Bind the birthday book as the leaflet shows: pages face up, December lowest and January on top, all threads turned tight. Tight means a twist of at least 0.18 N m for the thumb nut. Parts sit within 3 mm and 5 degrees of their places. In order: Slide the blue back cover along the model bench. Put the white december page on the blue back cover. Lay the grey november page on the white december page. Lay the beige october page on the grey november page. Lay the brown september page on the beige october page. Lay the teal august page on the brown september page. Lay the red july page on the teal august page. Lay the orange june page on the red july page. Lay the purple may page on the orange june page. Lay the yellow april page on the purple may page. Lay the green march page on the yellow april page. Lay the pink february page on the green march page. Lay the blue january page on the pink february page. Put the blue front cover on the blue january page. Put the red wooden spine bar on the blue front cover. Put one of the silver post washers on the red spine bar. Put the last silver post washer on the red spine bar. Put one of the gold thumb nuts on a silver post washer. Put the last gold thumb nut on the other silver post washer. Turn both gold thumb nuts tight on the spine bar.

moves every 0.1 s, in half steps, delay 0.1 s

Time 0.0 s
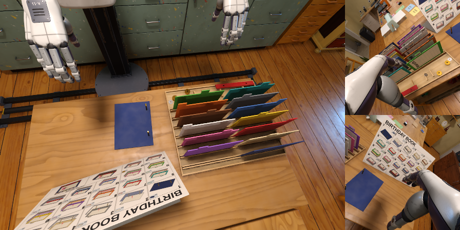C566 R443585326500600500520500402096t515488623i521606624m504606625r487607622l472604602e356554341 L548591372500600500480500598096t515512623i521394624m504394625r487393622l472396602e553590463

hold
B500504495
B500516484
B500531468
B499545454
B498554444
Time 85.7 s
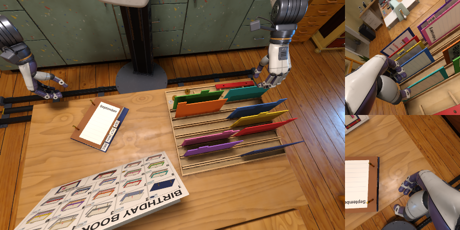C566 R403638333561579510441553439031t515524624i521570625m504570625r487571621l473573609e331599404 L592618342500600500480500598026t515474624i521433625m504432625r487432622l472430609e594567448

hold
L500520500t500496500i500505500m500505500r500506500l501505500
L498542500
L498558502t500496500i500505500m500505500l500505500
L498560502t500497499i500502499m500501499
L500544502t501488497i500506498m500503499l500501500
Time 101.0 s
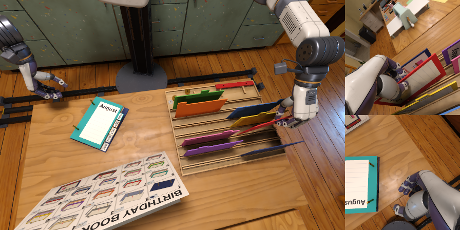C566 R403638333560579510441553439031t515524624i521570625m504570625r487571621l473573609e331599404 L600613302501600499481501598000t518457622i523444623m504446622r487443622l472441609e589572407

L460382502502496502500
L420420503504492502500
L388456504506486501500
L370486504510478503500
L368498502514474505500e478490460
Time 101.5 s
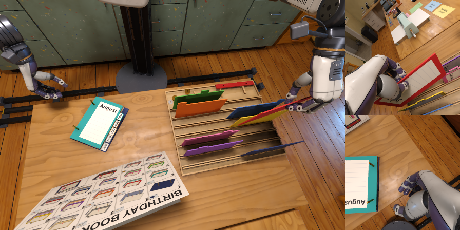C566 R403638334560579510441553439031t515524624i521570625m504570625r487571621l473573609e331599404 L586589302499600502475498597000t518457622i523444623m504446622r487443622l472441609e587568403

L370504502517472507500e471488450
L370508504517472509500e465488441
L370512504517474511500e458492437
L370514504517474513500
L374516503517476515500
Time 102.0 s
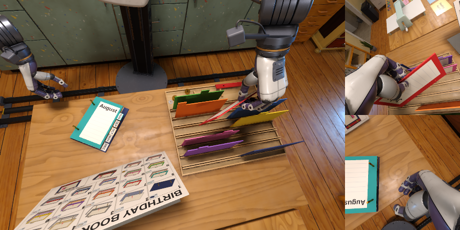C566 R403638333560579510441553439031t515524624i521570625m504570625r487571621l473573609e331598404 L552590303491599513454484587000t518457622i523444623m504446622r487443622l472441609e579565389

L374518503520476516500
L374522503520478518500
L374522503518478520500e443504447
L374524503518480522500e444506453
L378526505518480522500
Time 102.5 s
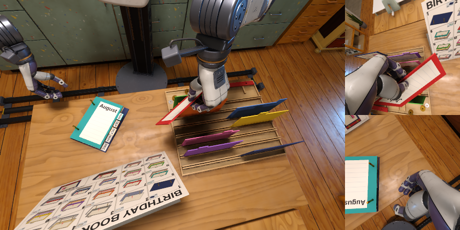C566 R403638333560579510441553439031t515524624i521570625m504570625r487571621l473573609e331599404 L518595304473593525441463572000t518457622i523444623m504446622r487443622l472441609e565566374

L378532505518482524500
L380534505518482526500
L380538505517482531500
L380544505517484533500e450538474
L384550504517484533500e454540480
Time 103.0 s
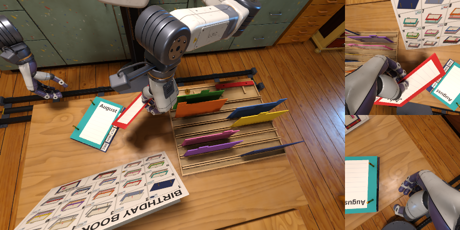C566 R403638333560579510441553439031t515524624i521570625m504570625r487571621l473573609e331599404 L486602306448579532441440554000t518457622i523444623m504446622r487443622l472441609e551572363

L386558504515486535500e456548484
L394570505515486537500
L402582505515486539500
L424592503514486541500
L444598503512488543500
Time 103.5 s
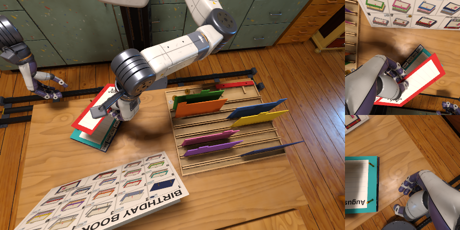C566 R403638333560579510441553439031t515524624i521570625m504570625r487571621l473573609e331599404 L457618307423554533458417537000t518457622i523444623m504446622r487443622l472441609e540586360

L470590501512490539500
L486576501509492535500
L498552500506494526500
L502534500503496516500
L502514500501498508500
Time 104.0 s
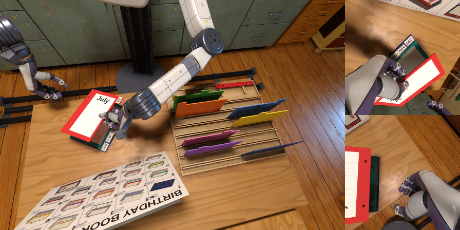C566 R403638333560579510441553439031t515524624i521570625m504570625r487571621l473573609e331599404 L447637307408524531484405526000t518457622i523444623m504446622r487443622l472441609e539605366

hold
L500500500
hold
hold
L500504500502500500500
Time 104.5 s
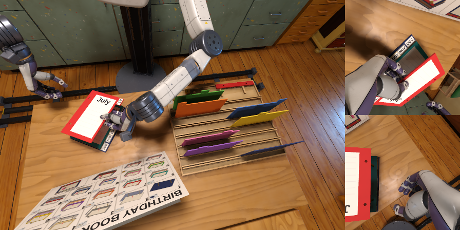C566 R403638333560579510441553439031t515524624i521570625m504570625r487571621l473573609e331599404 L448639307407521530487404526000t518457622i523444623m504446622r487443622l472441609e539607367

L500508498504500500500
L500516496508500501500
L500522496512500501500
L500522498
L498520500504500500500
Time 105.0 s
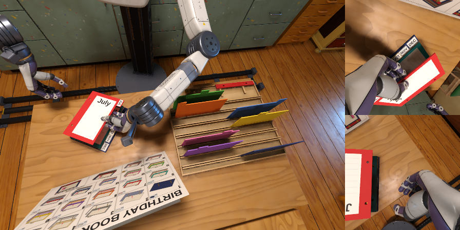C566 R403638333560579510441553439031t515524624i521570625m504570625r487571621l473573609e331599404 L447642306407518531487403520000t518457622i523444623m504446622r487443622l472441609e537608366

L500514500502500500500e498498498
L500508500
L502502498
hold
hold
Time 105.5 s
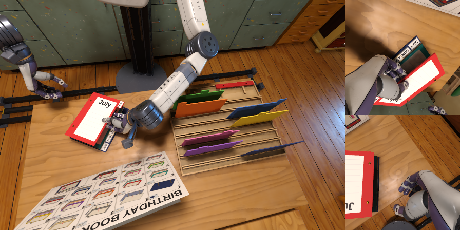C566 R403638333560579510441553439031t515524624i521570625m504570625r487571621l473573609e331599404 L447645306407518531487403518000t518457621i523444623m504446622r487443622l472441609e535608366

hold
L498508500497500494500
L498516500493500489500
L498520502493500485500
L498520502493500485500
L498512500
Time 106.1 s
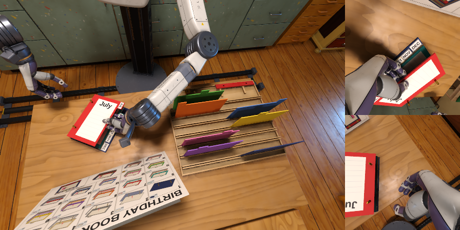C566 R403638333560579510441553439031t515524624i521570625m504570625r487571621l473573609e331599404 L447648306408525531481404522000t518457621i523444623m504446622r487443622l472441609e535607365

L500504500498500496500
L500502500500500498500
hold
hold
Lt501488495i499506498m500505498
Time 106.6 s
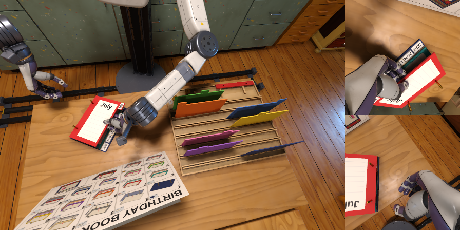C566 R403638333560579510441553439031t515524624i521570625m504570625r487571621l473573609e331599404 L447650306410531530476406524000t518457622i523444623m504446622r487443622l472441609e535607365

Lt500499500i500501500m500501500
L500500500t500502500i500498500m500498500r500498500l500498500
Lt500503500i501496500m500496500r500495500l500495500
Lt499511501i500490501m500490501r500490500l500491500
Lt498514501i499489501m500486502r500491500l500491500
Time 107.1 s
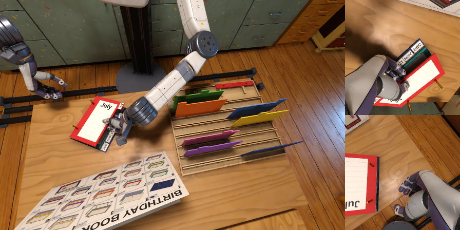C566 R403638334560579510441553439031t515524624i521570625m504570625r487571621l473573609e331599404 L447649306410531530476406524002t518460622i523442623m504445622r487441622l472439609e535607365

Lt498511501i498495501m500484503
Lt498506501m500485503r500496500
Li499501501m500486503r500497500
L502508498m500486504
L506506497m500486503
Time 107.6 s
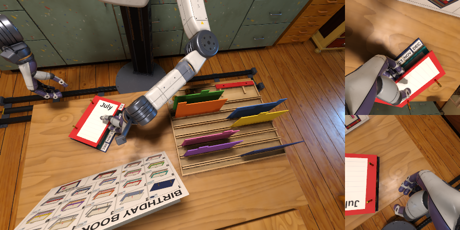C566 R403637334560579510441553439031t515524624i521570625m504570625r487571621l473573609e331599404 L447648307410531530476406524024t515474624i521433625m504435623r487432621l472430609e535606365

L512506495m499486503
L523504490500500496500m499486503
L537500485497502490500r500501500
L547486482494506480500i500500499
L551464481489508469500m500493501
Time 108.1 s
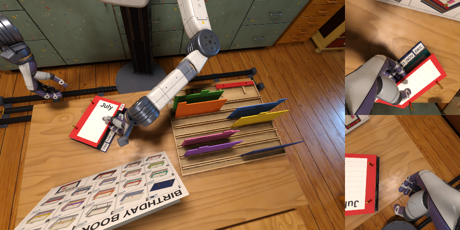C566 R403638334561579510441553439031t515524624i521570625m504570625r487571621l473573609e331599404 L450648305411534530473407525029t515474624i521433626m504427627r487431621l472430609e536605364

L547432486484512457500i500499500m500505499
L544408496479516450500m500511498
L549390504477520448500m500511498e510406479
L559388511477522450500e519406488
L576394517476524454500e534418501
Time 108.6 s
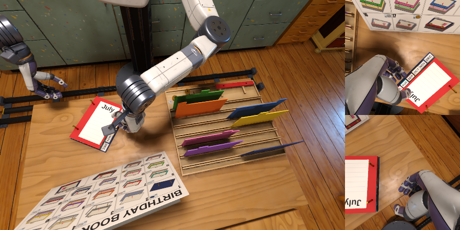C566 R403638333561579510441553439031t515524624i521570625m504570625r487571621l473573609e331599404 L464632303433567532446427541028t515474624i521432625m504430626r487432621l472430609e539588360

L588406522476524458500e549430514
L599422527475528462500
L609436530475530464500
L615452532475532468500
L619466532476534474500
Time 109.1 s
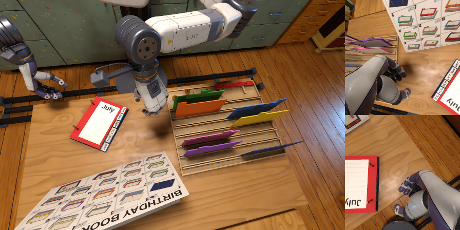C566 R403638333561579510441553439031t515524624i521570625m504570625r487571621l473573609e331599404 L488610309469592525437461568027t515474624i521432625m504432625r487432621l472430609e552571364

L623480533476536478500
L623490533476538480500e603496597
L625506533478540484500e600500614
L623518531481540488500
L609536526483536491500
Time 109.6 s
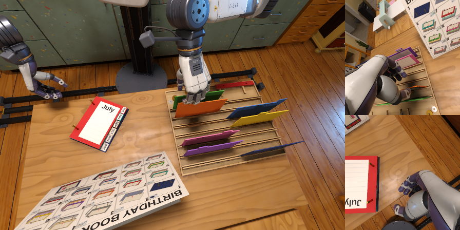C566 R403638333561579510441553439031t515524624i521570625m504570625r487571621l473573609e331599404 L520606316494599509458489590027t515474624i521432625m504432625r487432621l472430609e577569386

L584548519488530495500
L553552511492522497500
L524542504496512498500
L506528501
hold
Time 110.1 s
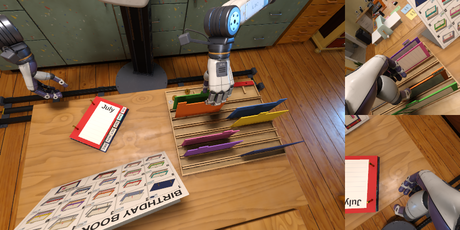C566 R403637334561579510441553439031t515524624i521570625m504570625r487571621l473573609e331599404 L539616321500600500480500598027t515474624i521432625m504432625r487432621l472430609e589572408

hold
hold
L500522502t500496500i500505500m500505500r500504500l500505500
L500544502
L500560504i500505500m500505500r500504500l500505500
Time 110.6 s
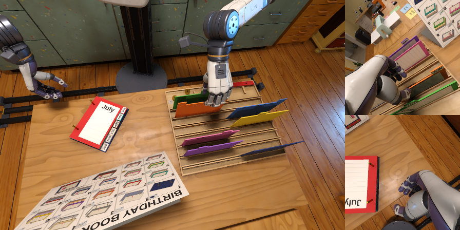C566 R403638334560579510441553439031t515524624i521570625m504570625r487571621l473573609e331599404 L539619321500600500480500598025t515473624i521433625m504433625r487433621l472431609e589572409

L500558504t500501500i500501500m500501500r500503500
L498542504t500493498i500504499m500502499
L498524502t500498500i500501500m500501500
Lt501493498i500504499m500503499
Lt502485495i499509497m500505498
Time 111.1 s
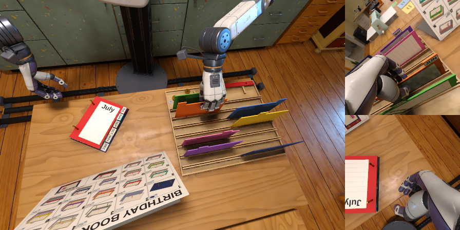C566 R403638333560579510441553439031t515524624i521570625m504570625r487571621l473573609e331599404 L539631322500600500480500598013t515466623i521439625m504438625r487438621l472436609e589574409

Lt502479492i499512496m501506498
Lt501487495i500508497
Lt498512504i501494502m500496502
Lt500500502i500511495m500511494r500505500l500505500
Lt503485495i500511495m500511494
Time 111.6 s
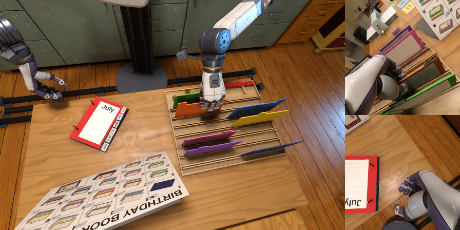C566 R403638333560579510441553439031t515524624i521570625m504570625r487571621l473573609e331599404 L539631322500600500480500598001t516458621i521443624m504442624r487438621l472436609e589574409

Lt504481494
Lt504479491i499511495
Lt504478490
hold
hold
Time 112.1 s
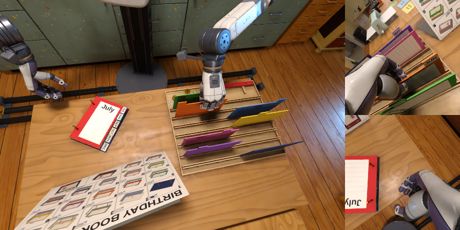C566 R403638333560579510441553439031t515524624i521570625m504570625r487571621l473573609e331599404 L539631322500600500480500598000t516458623i522446623m504445622r487443621l472441609e589574409

hold
hold
hold
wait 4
L498484500
L498466500
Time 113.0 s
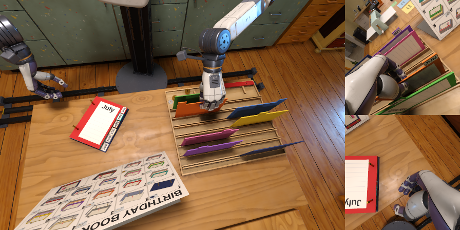C566 R403638333560579510441553439031t515524624i521570625m504570625r487571621l473573609e331599404 L539631322500600500480500598000t516458623i521446623m504445622r487443621l472441609e589574409

L500434500
L500410502
L500384500
Re500500500 L498372500e497474488
L488368497
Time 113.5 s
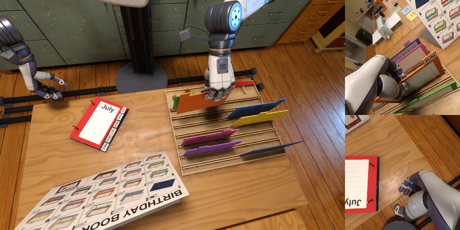C566 R403638333560579510441553439031t515524624i521570625m504570625r487571621l473573609e331599404 L539610322500600500480500598000t517458623i521445623m504446622r487443621l472441609e589572409

L467378495502496500500
L431420488506488501500
L396462481508480503500
L381494476514472505500e424476386
L379508477517466507500
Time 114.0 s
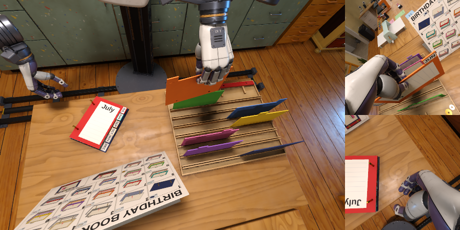C566 R403638334560579510441553439031t515524624i521570625m504570625r487571621l473573609e331599404 L523589319498600504471496596000t517458623i521445623m504446622r487443621l472441609e582566393

L386516480521464510500
L390522482521466514500e406492414
L394526479522466518500e416482433
L394528479522468520500e414486441
L394532479524470524500e421504451
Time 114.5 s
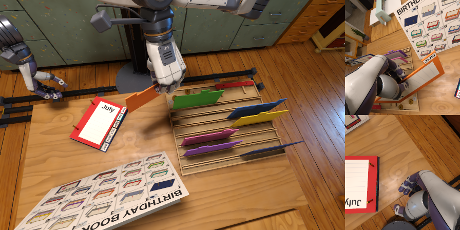C566 R403637333560579510441553439031t515524624i521570625m504570625r487571621l473573609e331599404 L494594314483597520445474580000t517458623i521445623m504446622r487443621l472441609e560561369

L394540481524472526500e424522457
L398546481523474530500
L404552482523476534500
L410560484523476538500
L414568484522478540500
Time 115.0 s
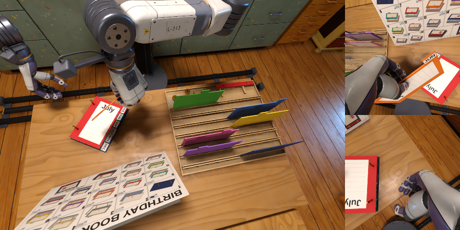C566 R403638333560579510441553439031t515524624i521570625m504570625r487571621l473573609e331599404 L467604310453583532440444557000t517458623i521445623m504446622r487443621l472441609e541567358

L422584485520480544500
L437594488520480546500
L457598492520482548500
L474596496519484553500
L490586497517486551500
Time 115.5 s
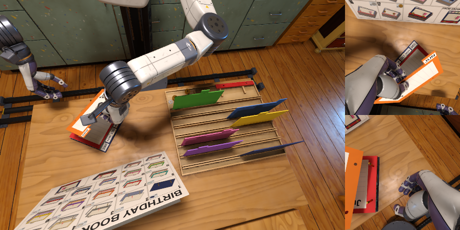C566 R403638333560579510441553439031t515524624i521570625m504570625r487571621l473573609e331599404 L449625307421551534460415534000t517458623i521445623m504446622r487443621l472441609e535586358

L498572498512488545500
L502548498507492534500
L502530502504494522500
L502512500
L502506500500500504500
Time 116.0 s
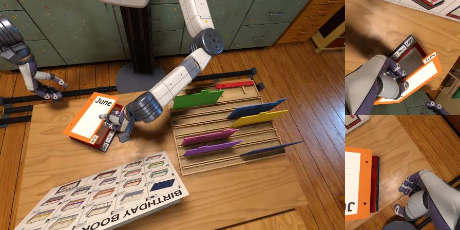C566 R403638333560579510441553439031t515524624i521570625m504570625r487571621l473573609e331599404 L447638306407521530486404524000t517458623i521445623m504446622r487443621l472441609e539604365

hold
hold
hold
L498504502504500502500
L498510502508500505500
L500518500513498511500
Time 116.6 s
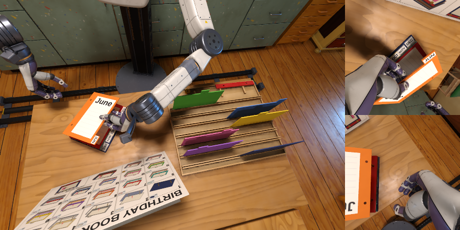C566 R403638333560579510441553439031t515524624i521570625m504570625r487571621l473573609e331599404 L447639306407519530487404523000t517458623i521445623m504446622r487443621l472441609e538605365

L502524498515498515500
L500526500513500513500
L498522500507500507500
L500514500
L500510500
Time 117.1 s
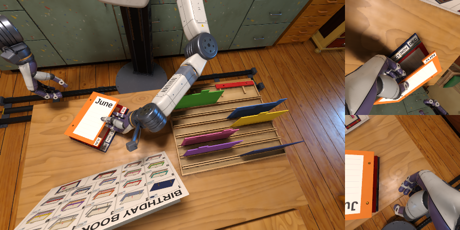C566 R403638333560579510441553439031t515524624i521570625m504570625r487571621l473573609e331599404 L447644306405507531497401513000t517458623i521445623m504446622r487443621l472441609e535610366

L500506500
hold
hold
hold
L500500500500500496500
L500504500499500492500
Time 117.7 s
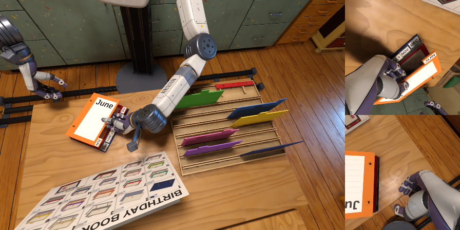C566 R403638333560579510441553439031t515524624i521570625m504570625r487571621l473573609e331599404 L447645306405507531497401513000t517458623i521445623m504446622r487443621l472441609e535610367

L498506500497500488500
L498510500495500484500
L498508500493500485500
L498506500495500488500
hold
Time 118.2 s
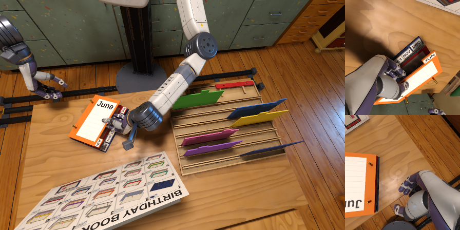C566 R403638333560579510441553439031t515524624i521570625m504570625r487571621l473573609e331599404 L447647306407519530486402516000t517458623i521445623m504446622r487443621l472441609e535608366

hold
hold
Lt502489496i499506498m500503499
L500498500t501500500i500501500m500501500
Lt500502500i500498500m500498500r500498500l500498500
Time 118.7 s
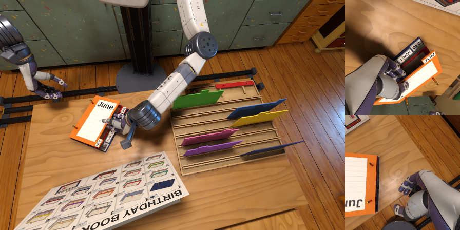C566 R403638333560579510441553439031t515524624i521570625m504570625r487571621l473573609e331599404 L447648306407521530484403517000t517458623i521445623m504446622r487443621l472441609e534608365

L502496500t500504500i501496500m500496500r500495500l500495500
L506496497t499511500i500490501m500489501r500490500l500491500
L514494495500500498500t499513501i500488501m500489502l500491500
L525492490497502494500t499510501i499491501m500492502
L537486485497504486500t499505501m500497502
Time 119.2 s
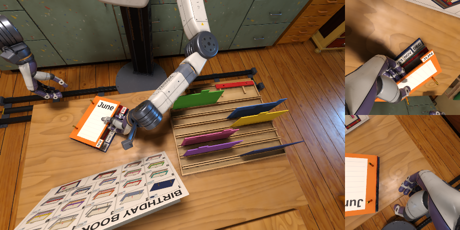C566 R403638333561579510441553439031t515524624i521570625m504570625r487571621l473573609e331599404 L448647306407522530483403517022t516471624i522433624m504435624r487433621l472431609e535607365

L547470482492506475500i500498501m500499501
L548450480487508463500i500501500e512432477
L547426482482512453500i500502500
L547408484481516449500
L555398483479520450500
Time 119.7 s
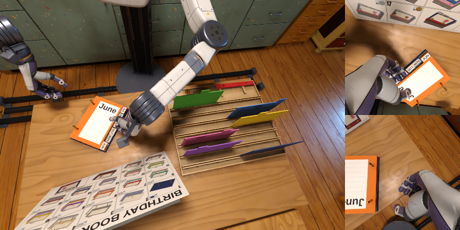C566 R403638333560579510441553439031t515524624i521570625m504570625r487571621l473573609e331599404 L461636301420551533458414529027t515474624i521432625m504433625r487432621l472430609e538594361

L565398480478520452500
L578408479478522454500
L588420478476524458500
L598432475477526462500e531440507
L604446475477528466500e539450515
